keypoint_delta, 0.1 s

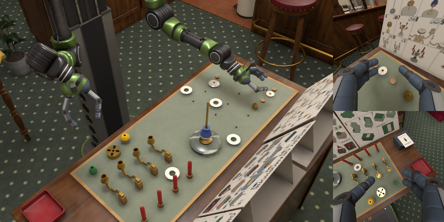R -299 805 749, 22 82 -53, -92 0 -38, 60, tips 0 -39 145, 12 38 147, -12 38 147. L 386 990 1110, 88 48 5, -4 17 -98, 44, tips 0 31 145, 12 -30 147, -12 -30 146. Base. Camera 1112, -3 72 69, 100 4 0

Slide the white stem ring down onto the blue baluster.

R500500500500500500500500500t500500500i500500500m500500500 L538500510506498527491496526t500500500i500500500m500500500 B500500500
